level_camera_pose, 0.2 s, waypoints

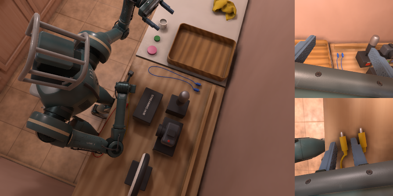R -56 1156 465, 6 92 39, 99 0 -15, 29. L 127 813 687, 79 17 -59, -60 5 -80, 110. Base. Camera 1171, 5 94 33, 100 -5 0
R486789366506592539599500485029 L532703422579517441440505420110 B500500500

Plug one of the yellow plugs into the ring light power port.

R486790366506592539599500485001 L532703422579517441440505420072
